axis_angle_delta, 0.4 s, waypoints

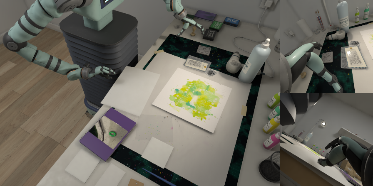R 205 -230 43, 76 38 -52, 55 5 83, 24, tips 13 15 104, 13 68 105, 5 37 62. L 469 187 114, 23 -30 -93, -84 -55 -3, 81, tips 13 31 89, 18 -110 90, 4 -111 91. Camera 689 -777 776, -32 55 -78, 87 49 -1

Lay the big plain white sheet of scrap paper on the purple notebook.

right position: 0.8 0.7 -4.6; rotation: 0.23 -0.59 -0.78 4.1; gripper: 1.7; thumb: 0.0 0.4 0.0; index: 0.0 -1.0 0.0; middle: 0.0 0.0 0.0
left position: 0.0 0.0 0.0; rotation: 0.87 0.48 -0.11 0.1; thumb: -0.1 0.0 0.0; index: 0.0 -0.1 0.0; middle: 0.0 0.1 0.1
